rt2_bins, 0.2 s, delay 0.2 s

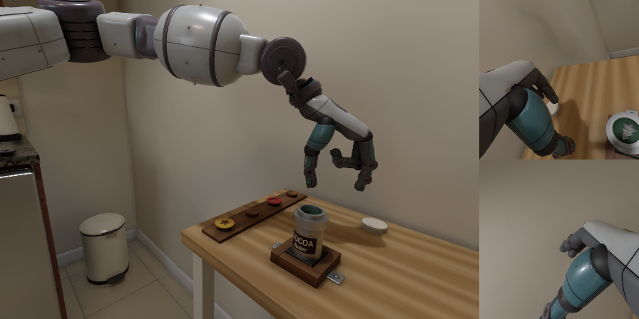R 708 -295 1298, 82 55 13, 57 -82 -11, 119, tips 21 -14 152, 30 130 154, 6 130 155. L 775 -77 991, 3 1 -100, -55 83 -1, 47, tips 22 -12 154, 21 -104 154, 9 -54 93. Base. Camera 312 -223 1139, 73 64 -24, 66 -75 3

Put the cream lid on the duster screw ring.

0 128 128 128 128 128 128 0 128 128 128 128 128 128 128 128 128 137 127 124 120 132 185 153 128 128 128 128 128 128 128 128 128 128 128 128
